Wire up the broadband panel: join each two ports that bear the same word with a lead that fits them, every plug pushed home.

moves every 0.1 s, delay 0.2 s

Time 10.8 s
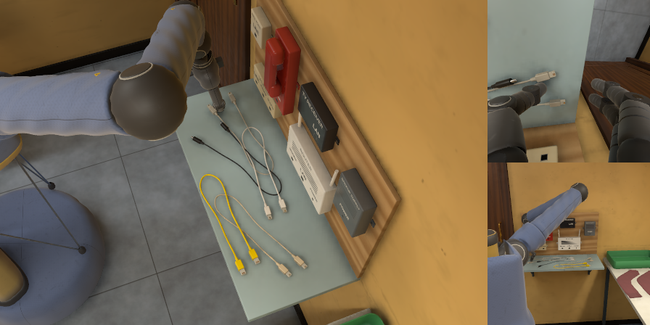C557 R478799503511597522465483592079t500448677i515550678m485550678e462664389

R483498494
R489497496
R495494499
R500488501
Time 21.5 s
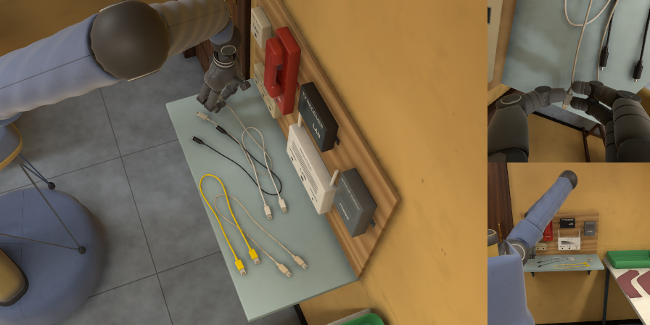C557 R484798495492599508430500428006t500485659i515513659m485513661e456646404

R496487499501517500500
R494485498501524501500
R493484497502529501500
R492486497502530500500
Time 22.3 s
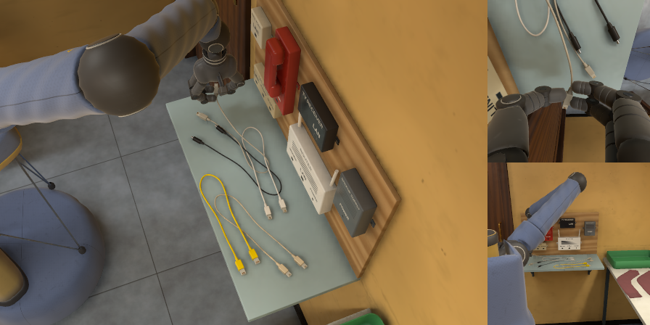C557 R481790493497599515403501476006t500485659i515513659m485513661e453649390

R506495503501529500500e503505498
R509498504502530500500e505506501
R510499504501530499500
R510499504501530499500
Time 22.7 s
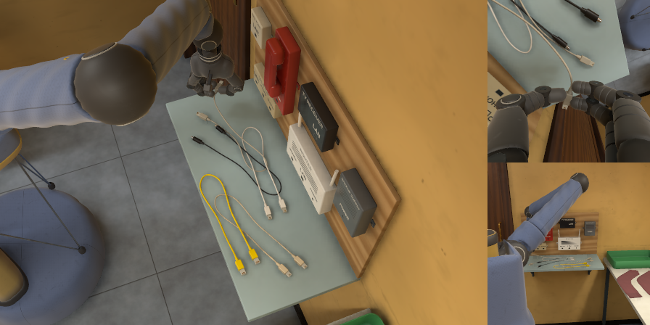C557 R482787494505599516403501524006t500485659i515513659m485513661e452650386

R509499505501530499500
R511500505502530498500
R511500505501526498500
R509501504501520499500
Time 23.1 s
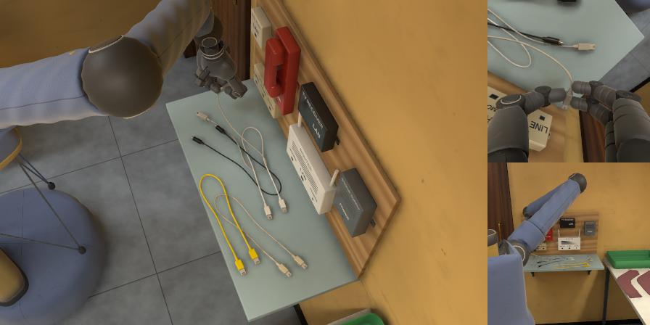C557 R488788496513598513423501564006t500485659i515513659m485513661e454651390

R506500504501514499500
R504499502500509499500
R502498501500506499500t500504498m500495498
R501498501
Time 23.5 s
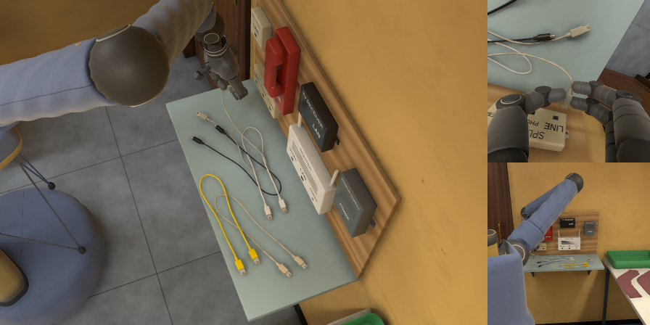C557 R492789497518598510443502582006t500485659i515513659m485513661e456650395

R500499501500502500500
hold
R499499500500501500500
hold
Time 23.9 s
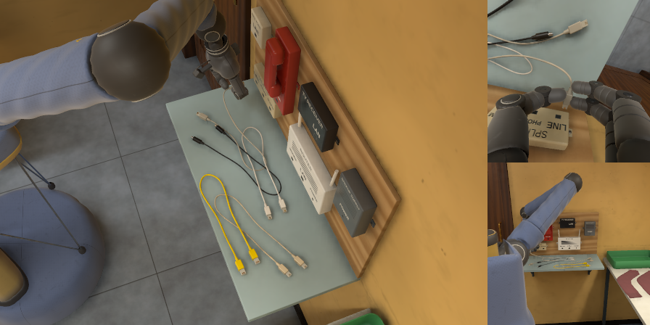C557 R493789498518598509447502585006t500485659i515513659m485513661e456650397

hold
hold
R504496499501499500500
R510494499
R513495500501499499500
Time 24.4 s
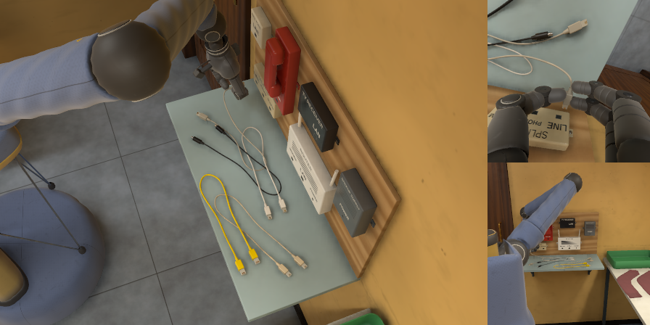C557 R493789497518598509447502585006t500485659i515513659m485513661e456650397

R513496503501499499500
R510498504
R507500503
R505501502
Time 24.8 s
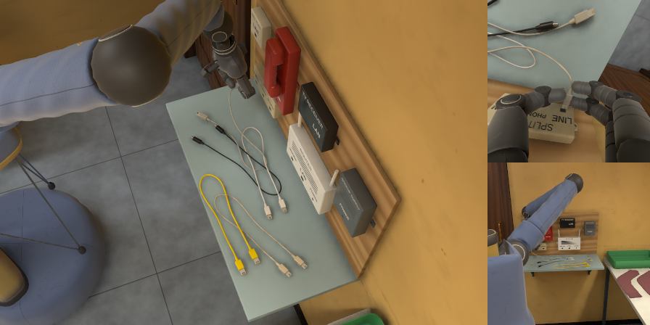C557 R498788498519598511446501584006t500485659i515513659m485513661e457651395

R503501502
R501502501
R500502501
R500501501
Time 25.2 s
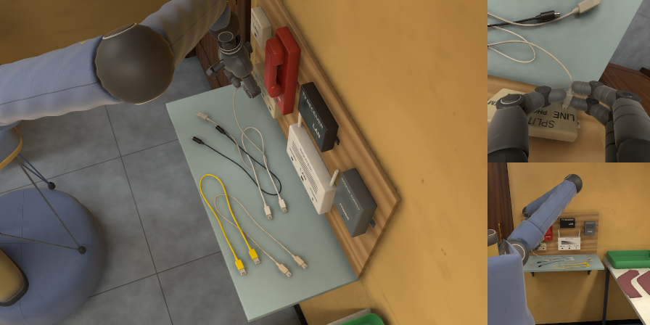C557 R501789499518598511446501584006t500485659i515513659m485513661e457652397

R500501501
R500500501
R501499501
R503497501
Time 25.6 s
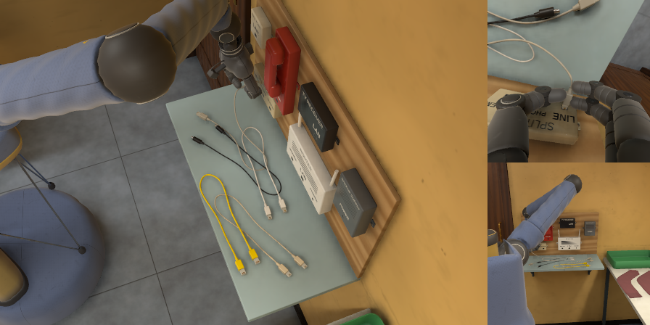C557 R502790499519598511446501584006t500485659i515514659m485513661e458652398

R503495501i500498499
hold
Rt500505497i500497499m500494497
hold
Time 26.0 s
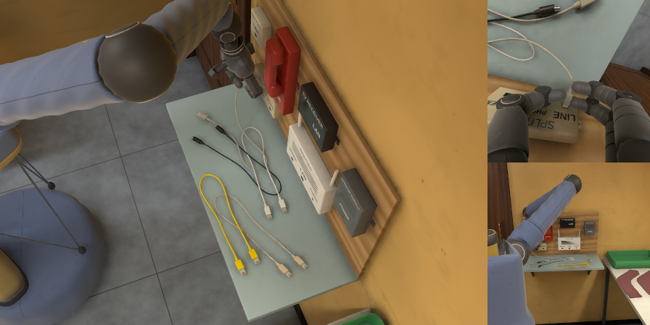C557 R502789500519598511446501584006t500485659i515514659m485513661e458652398

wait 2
R499498500t500504497i500498499m500495497
R498498500t500500499i500501500m500499498
Rt500496500i500505501m500504499
R498498500t500495500i500506501m500506499
R496499499500503501500t500495500i500506501m500506499
R494500498499505501500t500497500i500503500
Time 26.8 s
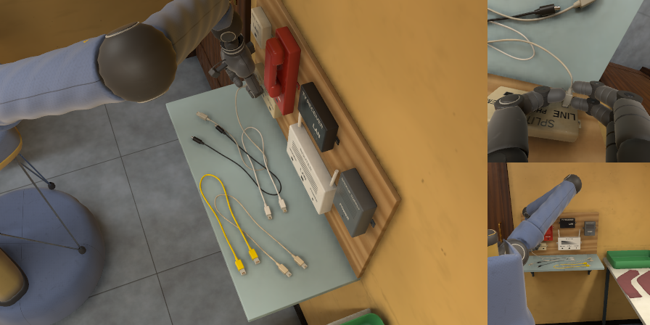C557 R503789500519598511446501584010t500482659i515516660m485515660e458652398

R493500497499506502500t500499500i500501500m500501500
R493499498500505502500
R495499498500503501500
hold
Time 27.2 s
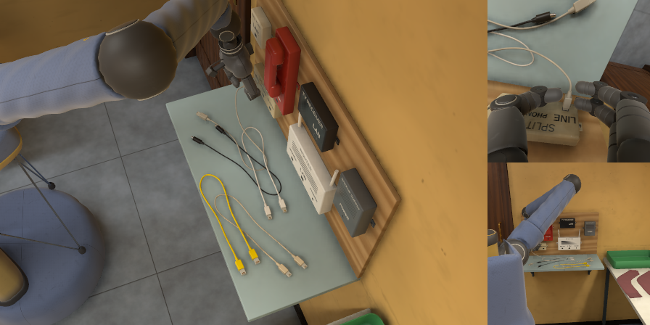C557 R501790499518598509451500587018t500479659i515520660m485520660e458652399

hold
hold
hold
R498499500t500506500i500495500m500495500
R498500500
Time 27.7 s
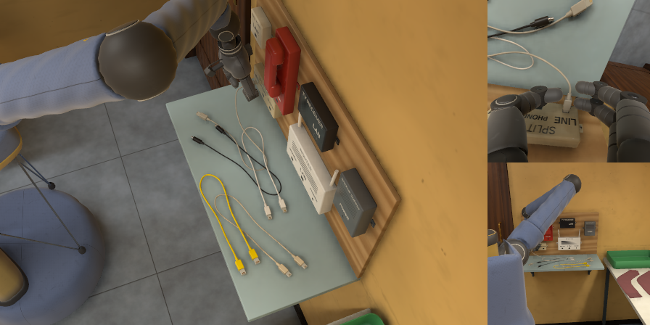C557 R500790499517598509453500588018t500479659i515520660m485519660e458652399

Ri500495500m500495500
Rt500503500i500495500m500495500
Rt500503500i500495500m500500501
Rt500503500i500495500m500501500
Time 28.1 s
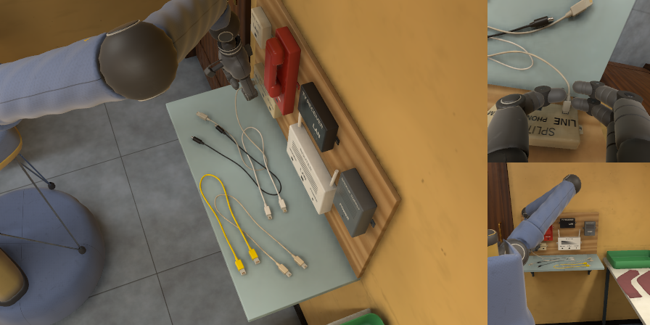C557 R500790499517598509453500588008t500484659i515515660m485515660e458652399

Rt500499500i500495500
Rt500502498i500498499m500496498
R500498500t500510493i500493495m500489495
R501498501t500517489i500488492m500484492
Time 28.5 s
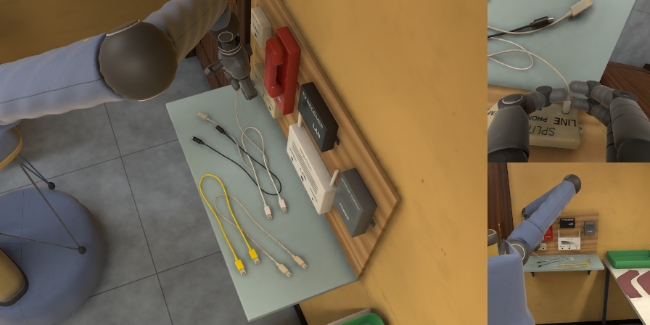C557 R500790499517598509453500588004t500486659i515509660m485515660e458652399

R504497502t500518488i500487492m500483491
R507498503i500488493
R510498503t500516490
R512498504
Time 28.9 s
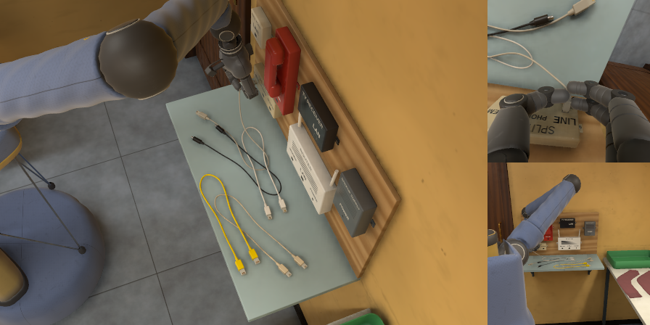C557 R500790499517598509453500588000t500490656i515506657m485514659e459652399

R509498503m500482491
hold
hold
R502498501t500513492i500490495m500484492
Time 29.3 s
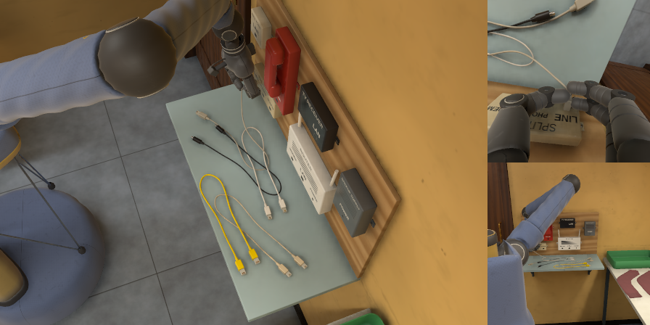C557 R502790499517598509452500588000t500491656i515506657m485514660e459652400

R497498499t500503497i500500499m500493496
Rt500491502i500511502m500503500
Rt500487503i500515502m500507500
Rt500487503i500515502m500508500
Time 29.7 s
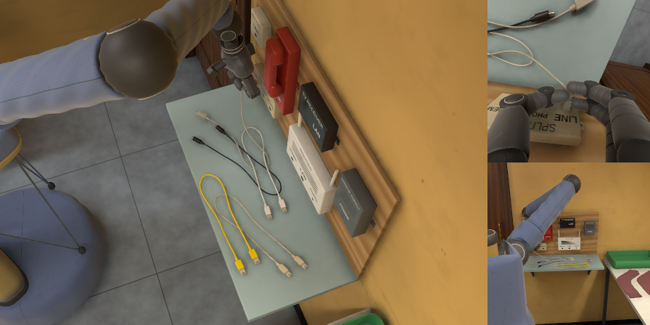C557 R502790499517598509453500588000t500489657i515507658m485514660e459652400

Rt500493501i500508501m500506500
Rt500498500i500503501m500502501
hold
Rt500501500i500499500m500499500
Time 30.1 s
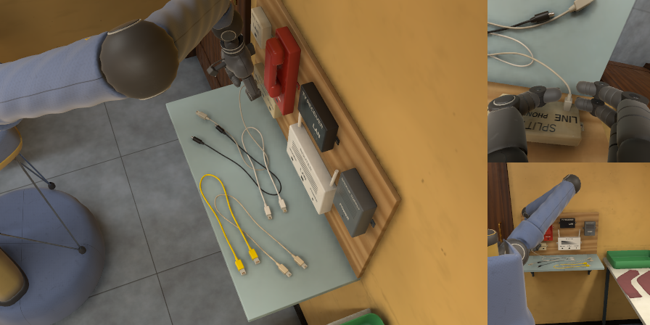C557 R502790499517598509453500588022t500477659i515522660m485522660e459652400

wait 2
R496495499i500501500m500501500
R493491497t500499500i500501500
R486487495
R480485493500499500500
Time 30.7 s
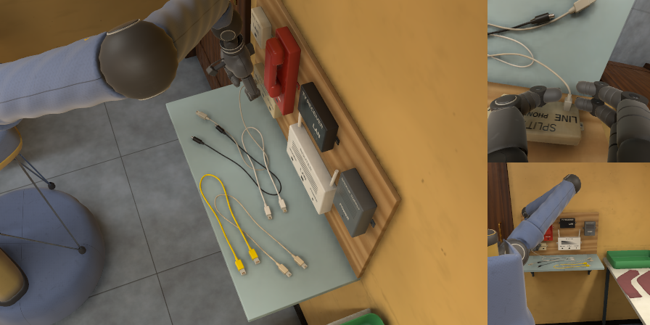C557 R501789499517598509453500588021t500478659i515521660m485521660e458652399

R476485492500494500500
R475488491499488501500
R478492491499480501500e491500481
R482494492499474501500
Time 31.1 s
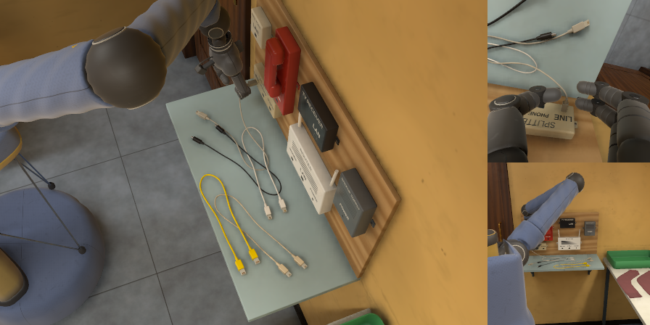C557 R493784496517598510448500585023t500477659i515522660m485522660e455650393

R485494493499472501500
R486495494499471501500
R487496495499471501500
R488496495499471500500
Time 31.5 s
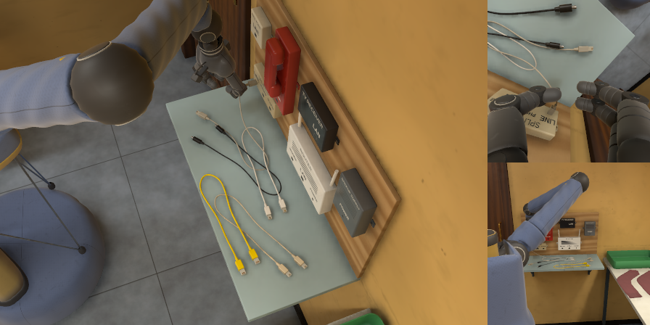C557 R486782493511598514421500561023t500477659i515522660m485522660e451649385

R488496495499471500500
R488497495499471500500
R488498495499471500500
R488498495499471500500
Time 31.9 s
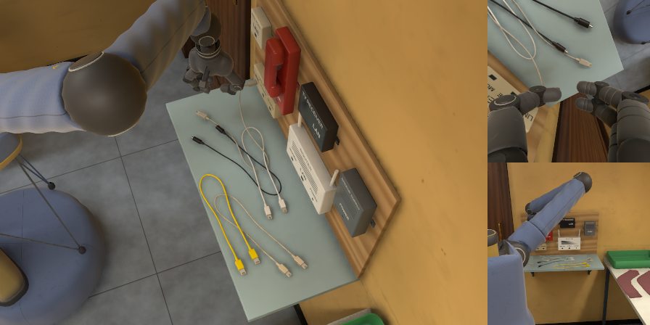C557 R481781490504599516403500523023t500477659i515522660m485522660e449650381

R488500495498471500500e497493504
R488501495498471500500e498492507
R489503496499471500500e500494507
R490505496499471500500e501496507
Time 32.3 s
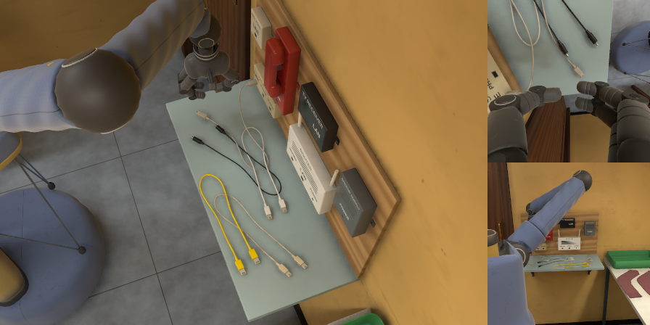C557 R477781488497599515402500480023t500477659i515522660m485522660e447648381

R492508495499471499500e503497510
R493511497499471499500e504497513
R494513498499471499500
R495514499499472500500
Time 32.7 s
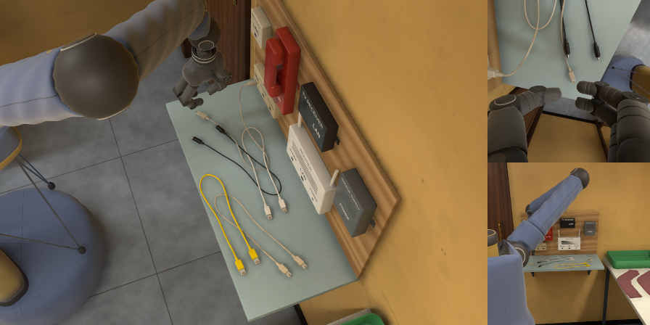C557 R473784487493599511416500446023t500477659i515522660m485522660e446644384

R497512499500478500500
R498509500500485499500
R498505499500492499500
R498502500500496499500
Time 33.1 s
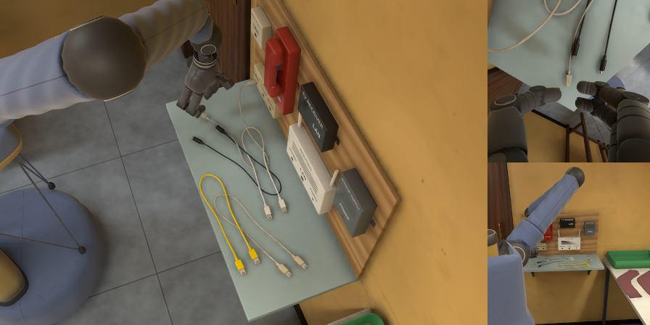C557 R472790486489599507445500417023t500477659i515522660m485522660e448643392

hold
R499499500
R499498500500500500500
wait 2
R501507499500499500500
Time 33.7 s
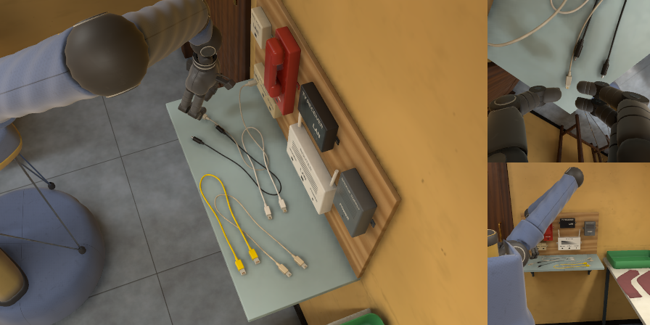C557 R472792486490599506450500413023t500477659i515522660m485522660e449643393

R502516498500498500500
R503524498500498500500
R503525499500498500500
R501522500
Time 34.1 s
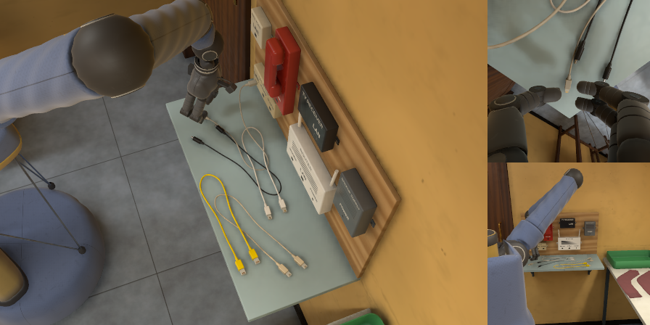C557 R472796485489599506451500413023t500477659i515522660m485522660e451645395

R499516500
R498510500
R498506499
R499503500
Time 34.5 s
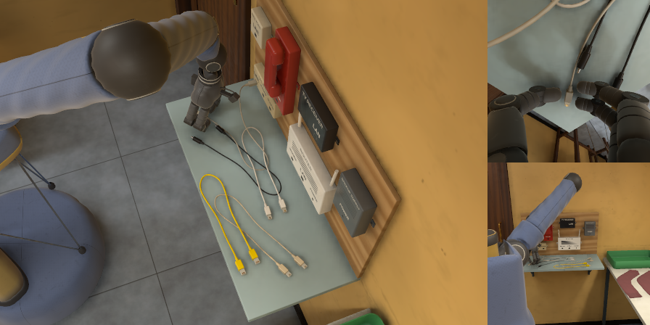C557 R473805485489599505453499412023t500477659i515522660m485522660e456650397

R499502500i500500501
R500502500
Ri500500502
hold
Ri500500503
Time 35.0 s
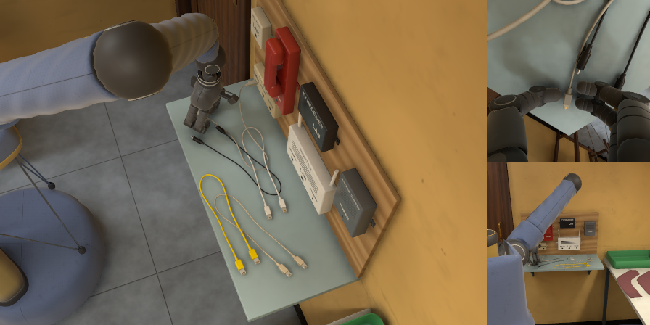C557 R473807485489599505453500412022t500477659i515521658m485522660e457651398

Rt500504500i500498502m500496500
R499501500t500505500i500497502m500495500
R499500500i500497502m500495500
Rt500503500i500497502m500495500
Rt500503500i500497502m500495500
R498500501t500503500i500497502m500496500
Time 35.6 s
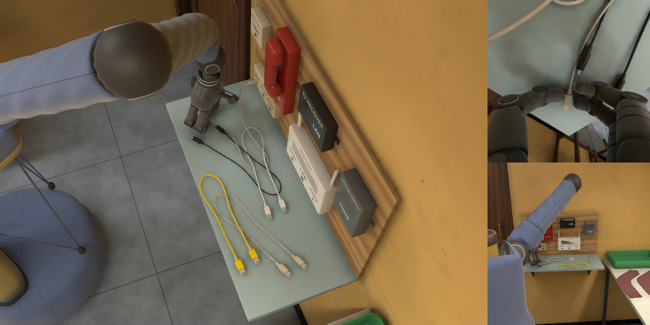C557 R473807485489599505453499412014t500481658i515519658m485518660e457651398

Rt500503500i500497502m500497500
Rt500498500i500497502m500500499
R499500500t500503498i500499500m500496498
R499498500t500510494i500494497m500490495
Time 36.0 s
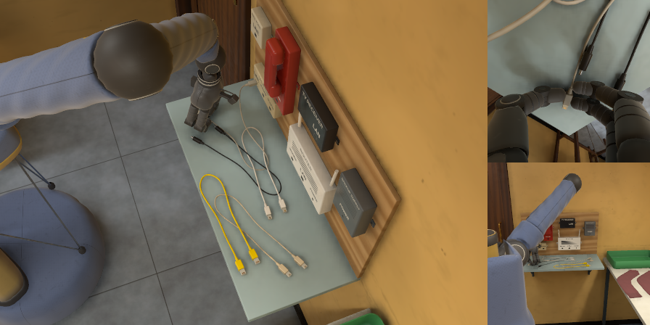C557 R473807485489599505453500412008t500484659i515515659m485514660e457651398

R499495500t500516491i500490495m500486493
R499491500
R498487500t500512493i500492496m500488494
R498484500t500509495i500495498m500490496
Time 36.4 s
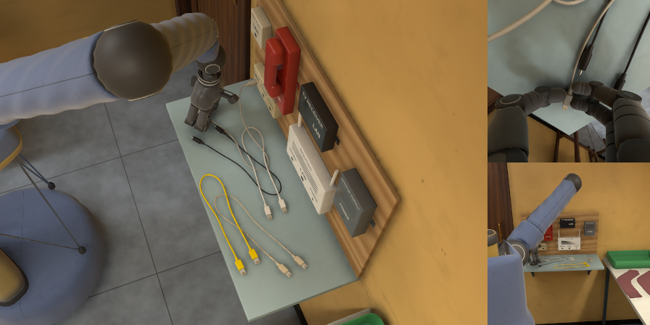C557 R473806485489599505453500412005t500485658i515513658m485513660e457651398

R498483500t500507496i500497499m500492497
R499485500t500506497
R499490500i500497499m500493497
R499494500t500505497i500498499
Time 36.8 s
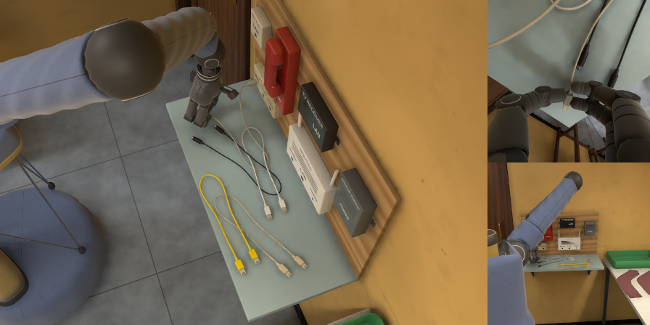C557 R473801485489599506453500412005t500485658i515512659m485513660e454648396

Rm500494497
Rt500505498m500494498
Ri500498499
R498497501t500504498
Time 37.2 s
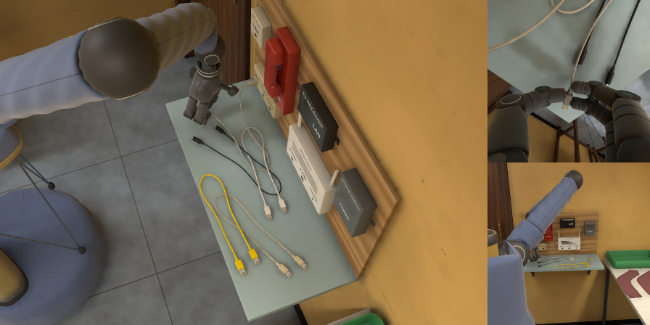C557 R473798485489599506453500412005t500485658i515513659m485513660e453647395

R496490503500502500500m500495498
R492482507500504500500e494492501
R485474513500507500500
R479471518500509500500i500499500
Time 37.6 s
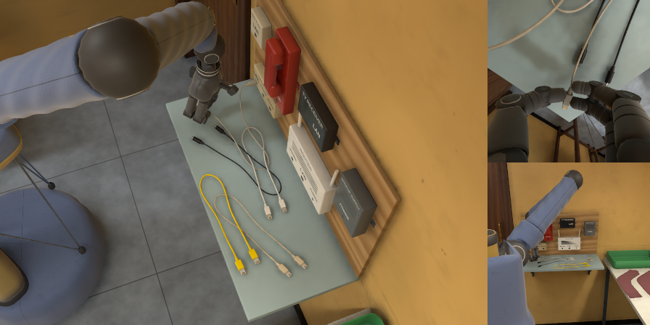C557 R473797486489599506452500412006t500485659i515513659m485513661e452646395

R477470521500512500500
R478471522500513500500i500498499
R478471522500514500500t500505497m500494497
R478471522500515500500
